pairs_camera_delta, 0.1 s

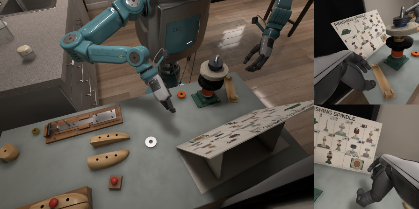R 60 -6 657, 50 46 74, 16 78 -60, 38, tips 15 10 114, 15 83 115, 6 44 74. L 428 -187 778, -41 55 73, 0 -80 60, 33, tips 15 -23 124, 23 -71 125, 7 -71 125. Base. Camera 661, -5 -60 -80

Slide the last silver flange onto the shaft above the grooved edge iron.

R: position x=-34 y=+41 z=+9 rotation rx=+0.2 ry=+2.7 rz=+3.6 grip=+1 thumb thumb_x=+0 thumb_y=+0 thumb_z=+0 index index_x=+0 index_y=+0 index_z=+0 middle middle_x=+0 middle_y=+0 middle_z=+0 | L: position x=+0 y=+0 z=+0 grip=+1 thumb thumb_x=+1 thumb_y=-1 thumb_z=+0 index index_x=+0 index_y=+0 index_z=+0 middle middle_x=+0 middle_y=-1 middle_z=+0
